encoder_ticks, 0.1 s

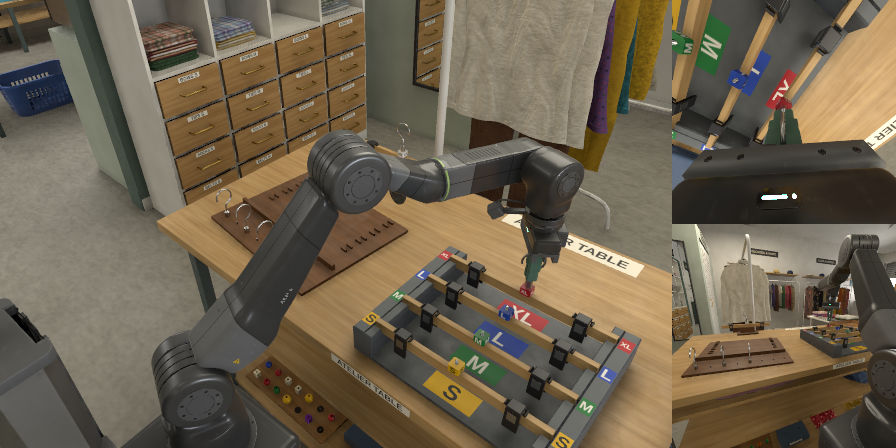R joints 25 51 44 0 85 31, 630 -337 132, 0 0 -100, 83 56 0, 4. Torso joints 343. Base. Camera -178 -564 834, 59 54 -59, 65 -76 -5
2331,2625,2545,2047,3019,2399,4,343,0,0,2048

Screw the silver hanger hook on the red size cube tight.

2331,2626,2542,2047,3022,2706,0,343,0,0,2048
